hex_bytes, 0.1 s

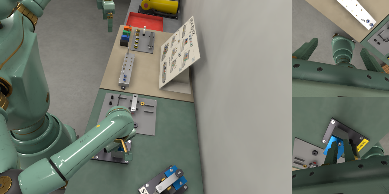R -15 677 305, 0 100 7, -79 4 -61, 17. L -127 507 883, 0 100 0, 33 0 -94, 110. Base. Camera 1653, 10 76 64, 99 -13 0

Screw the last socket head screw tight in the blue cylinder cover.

8007FC80B7FE7FE552D8B800800800800800800000800800800
